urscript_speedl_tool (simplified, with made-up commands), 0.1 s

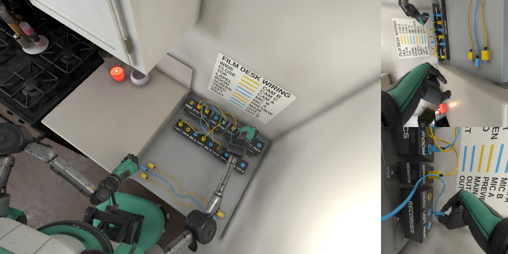R 403 919 305, 76 65 1, 3 -5 100, 1, tips 17 35 124, 17 56 126, 7 45 63, -10 43 56, -22 42 51. L -207 893 175, -25 67 70, -94 0 -33, 10, tips 15 -29 124, 15 -64 126, 6 -44 74, -10 -40 66, -21 -39 59. Base. Camera 1028, 8 93 36, 100 -8 0

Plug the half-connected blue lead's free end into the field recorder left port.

right: speedl(in_tool([0.018, 0.001, 0.019, 0.00, 0.00, 0.00]), a=5)
right: rq_move(255)
right: set_thumb([0.000, 0.000, 0.000])
right: set_index([0.000, 0.000, 0.000])
right: set_middle([0.000, 0.000, 0.000])
right: set_ring([0.000, 0.000, 0.000])
right: set_little([0.000, 0.000, 0.000])
left: speedl(in_tool([0.000, 0.000, 0.000, 0.00, 0.00, 0.00]), a=5)
left: rq_move(230)
left: set_thumb([0.000, 0.000, 0.000])
left: set_index([0.000, 0.000, 0.000])
left: set_middle([0.000, 0.000, 0.000])
left: set_ring([0.000, 0.000, 0.000])
left: set_little([0.000, 0.000, 0.000])
set_base([0.000, 0.000, 0.00])
